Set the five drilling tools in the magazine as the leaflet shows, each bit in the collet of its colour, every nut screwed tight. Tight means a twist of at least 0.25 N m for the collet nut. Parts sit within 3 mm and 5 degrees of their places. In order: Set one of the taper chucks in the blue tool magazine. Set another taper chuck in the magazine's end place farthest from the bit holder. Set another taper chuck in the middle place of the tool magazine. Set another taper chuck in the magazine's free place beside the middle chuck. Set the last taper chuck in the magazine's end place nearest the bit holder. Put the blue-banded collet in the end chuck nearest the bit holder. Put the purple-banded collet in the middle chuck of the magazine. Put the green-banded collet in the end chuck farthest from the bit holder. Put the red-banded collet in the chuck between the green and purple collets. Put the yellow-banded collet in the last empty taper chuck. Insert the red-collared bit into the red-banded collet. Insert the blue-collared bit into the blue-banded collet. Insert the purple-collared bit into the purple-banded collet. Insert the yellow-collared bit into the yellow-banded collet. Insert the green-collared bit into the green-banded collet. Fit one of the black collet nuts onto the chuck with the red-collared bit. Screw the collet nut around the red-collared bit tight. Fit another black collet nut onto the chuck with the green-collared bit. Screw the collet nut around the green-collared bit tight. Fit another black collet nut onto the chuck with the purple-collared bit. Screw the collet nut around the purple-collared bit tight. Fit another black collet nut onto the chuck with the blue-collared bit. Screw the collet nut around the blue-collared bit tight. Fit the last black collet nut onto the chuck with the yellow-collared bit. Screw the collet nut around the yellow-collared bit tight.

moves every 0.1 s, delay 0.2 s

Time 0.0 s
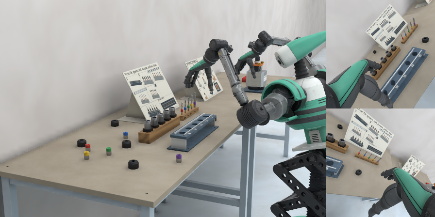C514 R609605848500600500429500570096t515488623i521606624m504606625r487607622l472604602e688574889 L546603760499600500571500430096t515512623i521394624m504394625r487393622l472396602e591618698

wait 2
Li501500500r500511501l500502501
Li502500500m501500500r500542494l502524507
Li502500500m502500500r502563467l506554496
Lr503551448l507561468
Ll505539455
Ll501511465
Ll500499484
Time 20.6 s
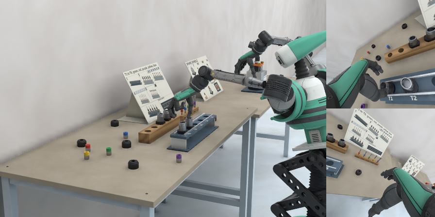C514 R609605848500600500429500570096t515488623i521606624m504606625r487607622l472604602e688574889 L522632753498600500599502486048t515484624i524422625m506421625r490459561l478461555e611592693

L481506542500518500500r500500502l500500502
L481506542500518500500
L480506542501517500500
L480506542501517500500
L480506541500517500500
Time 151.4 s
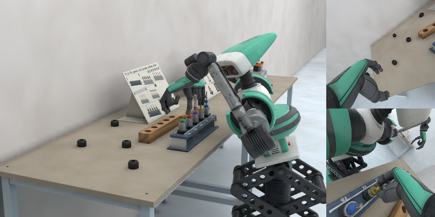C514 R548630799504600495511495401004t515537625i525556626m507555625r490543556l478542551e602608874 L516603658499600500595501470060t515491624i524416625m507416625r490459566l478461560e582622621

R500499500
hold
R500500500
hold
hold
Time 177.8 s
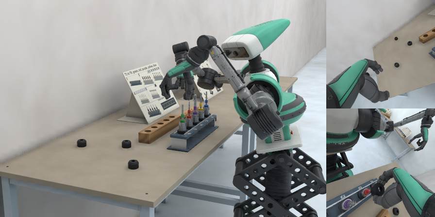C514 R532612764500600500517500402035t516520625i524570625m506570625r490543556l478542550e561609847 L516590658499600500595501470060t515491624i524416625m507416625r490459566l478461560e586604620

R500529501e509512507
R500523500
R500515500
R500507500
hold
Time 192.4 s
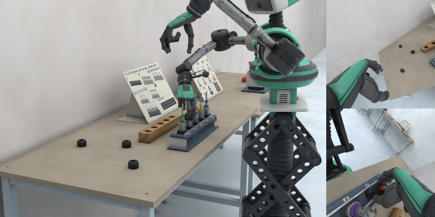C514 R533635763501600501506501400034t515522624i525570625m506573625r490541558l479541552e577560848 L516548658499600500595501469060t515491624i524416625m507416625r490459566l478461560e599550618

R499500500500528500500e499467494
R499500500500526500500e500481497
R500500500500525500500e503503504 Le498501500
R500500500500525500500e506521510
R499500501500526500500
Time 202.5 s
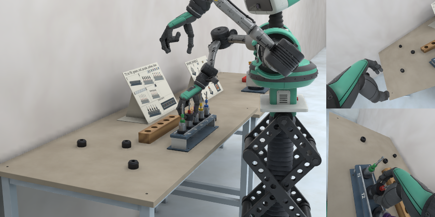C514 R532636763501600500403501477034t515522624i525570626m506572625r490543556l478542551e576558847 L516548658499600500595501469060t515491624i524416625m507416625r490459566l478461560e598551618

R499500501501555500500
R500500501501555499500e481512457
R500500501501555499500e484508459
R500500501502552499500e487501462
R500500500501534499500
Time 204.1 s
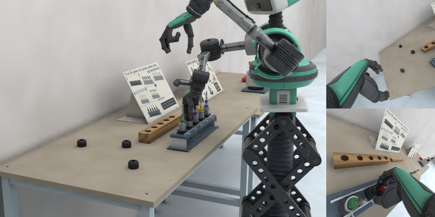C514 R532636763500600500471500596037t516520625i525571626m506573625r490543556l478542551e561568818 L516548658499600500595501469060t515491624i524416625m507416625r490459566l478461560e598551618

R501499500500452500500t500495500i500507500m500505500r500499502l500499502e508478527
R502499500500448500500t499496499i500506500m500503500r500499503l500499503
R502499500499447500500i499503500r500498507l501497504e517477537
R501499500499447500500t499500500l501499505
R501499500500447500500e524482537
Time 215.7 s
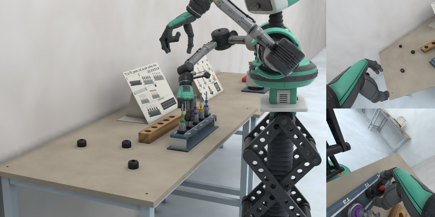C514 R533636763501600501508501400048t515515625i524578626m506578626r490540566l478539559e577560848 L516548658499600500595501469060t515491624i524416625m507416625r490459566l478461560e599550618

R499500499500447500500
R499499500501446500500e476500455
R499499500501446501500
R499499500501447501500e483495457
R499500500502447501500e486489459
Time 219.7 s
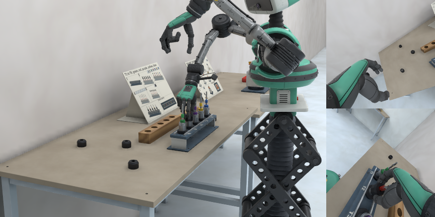C514 R532636763500600500452501413034t515522624i524570625m506572625r490542556l478541551e577541846 L516548658499600500595501469060t515491624i524416625m507416625r490459566l478461560e599550618

R499500500500527500500e507539513
R499500500501539500500
R499500501501550500500
R498500500500554501500
R498500501500555501500e476522468
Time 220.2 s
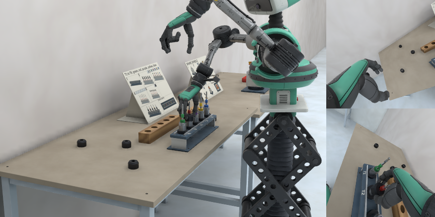C514 R532636763501600500420501440034t514522624i524570625m506572625r490542556l478541551e579557851 L516548658499600500595501469060t515491624i524416625m507416625r490459566l478461560e598551618

R499500501501555500500e473516461
R499500500501555500500e474514456
R499500500501555500500e478515456
R499500501501555500500e480502457
R499500501501555499500e483497459
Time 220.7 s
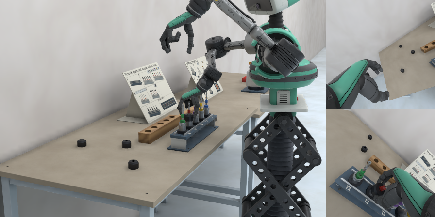C514 R532636763500600499406501535034t514521624i524570625m506572625r490542556l478541551e568569835 L516548658499600500595501469060t515491624i524416625m507416625r490459566l478461560e598551618

R499499501502546499500e488493467
R500499500501525499500
Rt505525493r500501499
R500499501500501500500
hold
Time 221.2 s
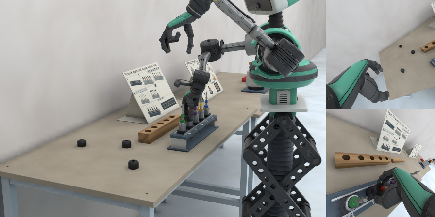C514 R531636763499600499471500596034t513522624i524570625m506572625r490542556l478541551e561569818 L516548658499600500595501469060t515491624i524416625m507416625r490459566l478461560e598550618

hold
hold
hold
Rt502513498i499493499m500494499
R500499500500498500500t500501500i500500501m500499500
R500499500500491500500t500499500i500501500m500501500
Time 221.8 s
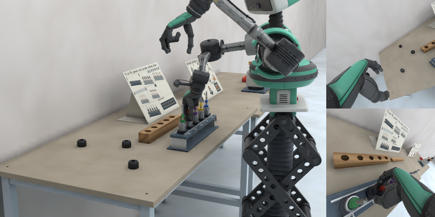C514 R532636763499600499472500596034t514521624i524570625m506572625r490543556l478541551e561569818 L516548658499600500595501469060t515491624i524416625m507416625r490459566l478461560e599550618

R500500500500482500500t500499500i500502500m500502500
R500500500500467499500t500499499i500502499m500502499e502481515
R501500500500454499500t500498500i500503500m500503500
R501499501500448500500t500495500i500505500m500504500r500500503l500499502
R502499501500446500500i500505500r500499504l501498505e516477537
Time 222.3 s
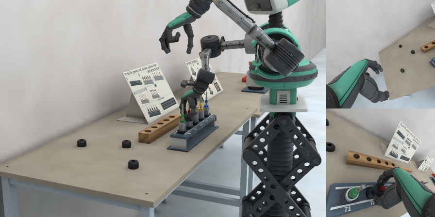C514 R531636763500600499439500579040t515518624i524573625m506575625r490543556l478541551e561565821 L516548658499600500595501469060t515491624i524416625m507416625r490459566l478461560e598551618

R502500500500446500500t500498500r500498507l500499504
R502500500499446500500e524480538
R501499500499446500500t501501500r500501503l500500502
R501499500499446500500r500500502e524480528
R502500500499446499500r500500502
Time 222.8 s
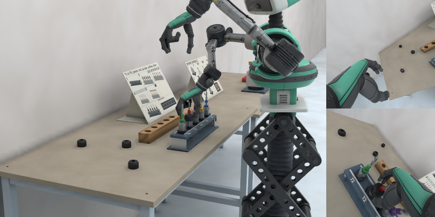C514 R532636763500600501400500492048t514515624i524578625m506578625r490541563l478540556e570553840 L516548658499600500595501469060t515491624i524416625m507416625r490459566l478461560e598551618

R501500500499448499500r500499503l501500502e506459496
R499499500498464500500r500500501
R497497500498481500500r500499501
R499498500499489500500l500500501
R501500500500490499500e494475476
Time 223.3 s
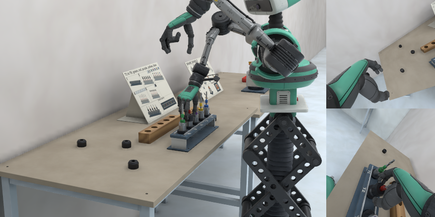C514 R533637763500600501439501421048t515515624i524578625m506578625r490541566l479540558e576538843 L516548658499600500595501469060t515491624i524416625m507416625r490459566l478461560e598551618

R501500500500490500500l500499501e494477475
R497499498499490501500e499506503
R498500500500490500500e507540535
R501501503500490499500
R500500504500490500500
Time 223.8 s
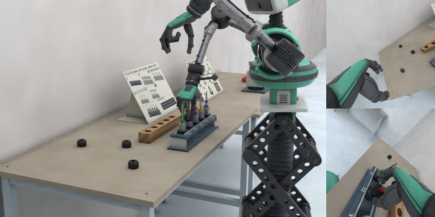C514 R532636762500600500455500411048t515515624i524578625m506578625r490540566l478539560e574530836 L516548658499600500595501469060t515491624i524416625m507416625r490459566l478461560e598551618

R500500501500489500500e505527514 Le499500500
R501500499500480500500e506541516
R501500500500468500500e503549510
R500501502500459500500
R499500501500453500500
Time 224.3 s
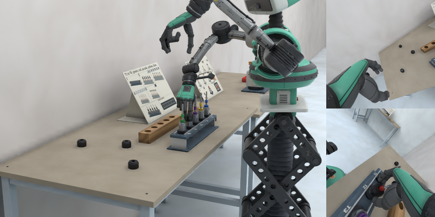C514 R532636763500600501476501403048t515515624i524578625m506578625r490540566l478539560e578550849 L516548658499600500595501469060t515491624i524416625m507416625r490459566l478461560e598551618

R500501500500448500500e477517470
R500500499500446500500
R499499499500446500500e474505458
R499500500501446500500
R499500500501446500500e479499454
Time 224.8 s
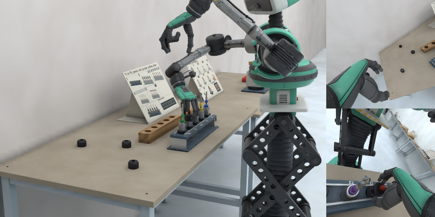C514 R532636763500600500566500425048t515515624i524578625m506578625r490540566l478539560e570564839 L516548658499600500595501469060t515491624i524416625m507416625r490459566l478461560e598551618

R499500500501446501500
R499500500501445501500e487491459
R499500500502445501500e491486464
R498499500502451501500
R499500500502470501500
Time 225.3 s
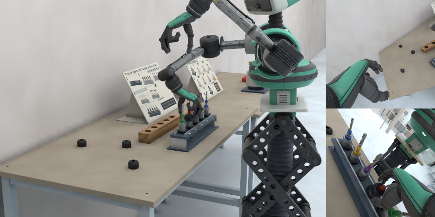C514 R532636763501600498599500516048t515515624i524578625m506578625r490540566l478539560e560564817 L516548658499600500595501469060t515491624i524416625m507416625r490459566l478461560e598551618

hold
hold
hold
hold
R500499500i499499500m500499500
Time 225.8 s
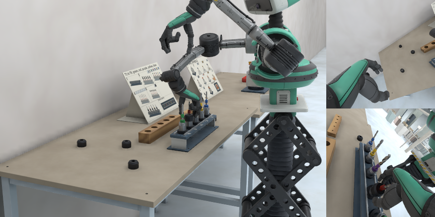C514 R532636763500600500587500550048t515515624i524578625m506578625r490540566l478539560e558562810 L516548658499600500595501469060t515491624i524416625m507416625r490459566l478461560e598551618

Rt500505500i499495500m500495500
Ri500495500
R501500501t500505500i500495500m500495500
R501500501500501500500t500504500i500495500m500495500
R500500500t500499500i500495500m501500500
R500500500500504500500t499500500i500499500m500499500
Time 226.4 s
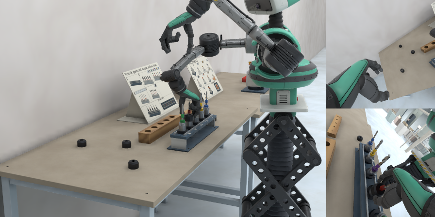C514 R532636763500600500587500550038t515519624i524573625m506573625r490540566l478539560e558561810 L516548658499600500595501469060t515491624i524416625m507416625r490459566l478461560e598551618

R500500500500522500500t500510498i500496499m500495498r500501499l501500499e501500507
R500500500500542500500t501520496i499492498m499490497r500500497l501500497
R500500500500552500500t502520496i499491498m500490497
R500500500499554500500t503521495i498490498m500488497r500500497l501500497e510505536
R501500500499554501500t503522494i498489497m500487496r500500497l501501497
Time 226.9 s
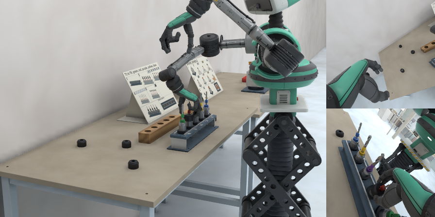C514 R532636763500600501600500509035t514521624i524571625m506573625r490540564l479539558e559562814 L516548658499600500595501469060t515491624i524416625m507416625r490459566l478461560e598551618

R501500500500553501500t503524493i498488497m499486495r500500497e518498544
R500500500499553500500r500500497l500500498
R500500500499554500500r500501497l500500498e524494542
R500500500499554501500m500487496l500500498
R500500500499550501500e522484530
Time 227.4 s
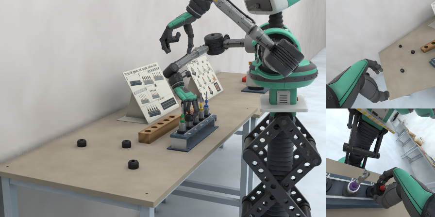C514 R533637763501600501562500422034t516522624i524571625m506572625r490540560l479540554e567563835 L516548658499600500595501469060t515491624i524416625m507416625r490459566l478461560e598551618

R500499500499531500500r500501498l500501499
R500499500499511500500
hold
Rt504524493r499501499l500501499
Rt504526492i498487497m499485495
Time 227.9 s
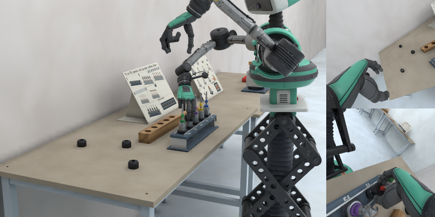C514 R533637763501600500509500400034t514522624i524570625m506573625r490541557l479541552e576558847 L516548658499600500595501469060t515491624i524416625m507416625r490459566l478461560e598551618

R499500500500501501500t505528492r500501499
R499500499501503500500i498486496r500501499
R499500499500512500500
R499500500500521500500
R499500500500526500500
R499500500500528500500
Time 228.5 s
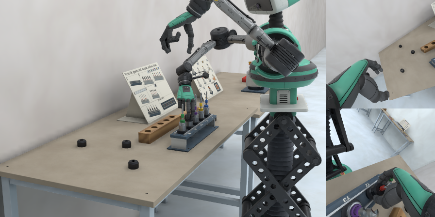C514 R533637763501600501506501400034t515522624i524570625m506572625r490543556l478541551e576557848 L516548658499600500595501469060t515491624i524416625m507416625r490459566l478461560e598551618

R499500500500527501500e499470494
R499500500500525500500e500480497
R500500500500525499500t509528491e503498503 Le500500500
R499500500500527500500
R498500500500523500500t514529491m500485495
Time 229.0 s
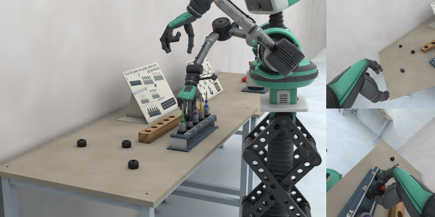C514 R533637763500600500457501410033t510522624i525569625m506572625r490543556l478541551e578545848 L516548658499600500595501469060t515491624i524416625m507416625r490459566l478461560e598551618

R500500501500490500500e498495497 Le500501500
Rt517529491 L500501500
hold
hold
hold
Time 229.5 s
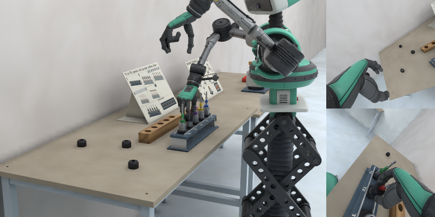C514 R533637763501600500448501415034t513522624i525570625m506572625r490543556l478541551e578546849 L516548658499600500595501469060t515491624i524416625m507416625r490459566l478461560e598551618

R501500500500505500500 L501499500
R502500500500510499500i496485496
R502500500500512499500
R501500500500511500500
R501500500500508500500
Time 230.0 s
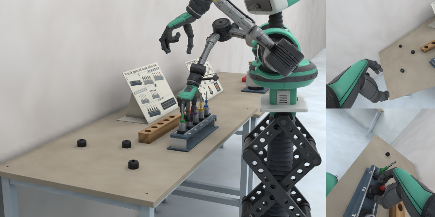C514 R533637763501600500444501417034t513522624i525571625m506572625r490543556l478541551e579547849 L516549658499600500595501469060t515491624i524416625m507416625r490459566l478461560e598551618

Rt514529491
hold
hold
Rt508515497i499492499m500492498 L496505502t500499500m500501500
R502500500500501500500t499500500i500500501m500500501 L491512506
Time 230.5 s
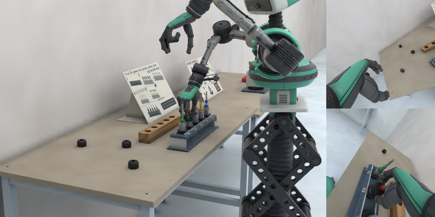C514 R533637763501600500436500423034t512522624i524571625m506572625r490543556l478541551e579549850 L516549658499600500595501469060t515491624i524416625m507416625r490459566l478461560e598551618

Rt500499500i500501500m500501500 L486527509
R501499500500500499500t501499500i500501500m500501500 L483541511
R501492500t501498500i500502499m500501499 L481549511
R501483500500501500500t501498500i500502500m500502500 L480551512
R500472500t502492500i500508500m500508499r500500503l500500502 L480551512
